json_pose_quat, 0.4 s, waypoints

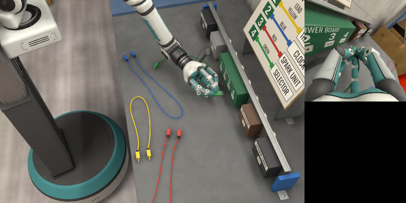R 612 -473 72, 21 -96 -18, -94 -15 -31, 11, tips 0 -12 145, 13 -4 147, 10 11 146, -9 11 146, -12 -4 147. Base. Camera 135 -1071 1016, 21 56 -80, 90 -43 -7
{"arm": {"position": [0.612, -0.473, 0.072], "rotation": [0.317, 0.516, -0.570, 0.556], "gripper": 0.011, "thumb": [0.000, -0.012, 0.145], "index": [0.013, -0.004, 0.147], "middle": [0.010, 0.011, 0.146], "ring": [-0.009, 0.011, 0.146], "little": [-0.012, -0.004, 0.147]}, "base": [0.000, 0.000, 0.000]}

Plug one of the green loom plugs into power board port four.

{"arm": {"position": [0.625, -0.491, 0.063], "rotation": [0.348, 0.592, -0.466, 0.558], "gripper": 0.000, "thumb": [0.000, -0.007, 0.142], "index": [0.000, 0.000, 0.140], "middle": [0.002, 0.003, 0.140], "ring": [-0.002, 0.003, 0.140], "little": [-0.001, 0.000, 0.140]}}
